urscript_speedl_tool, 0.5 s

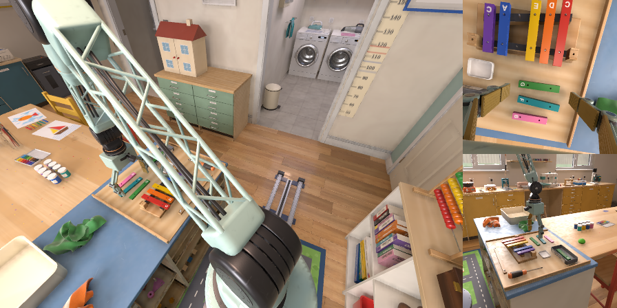R -524 805 618, 0 100 0, -41 0 -91, 156. Camera 1648, 0 69 72, 100 0 0

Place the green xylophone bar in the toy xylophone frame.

speedl(in_tool([0.006, -0.005, 0.109, 0.00, 0.00, 0.02]), a=5)
rq_move(29)
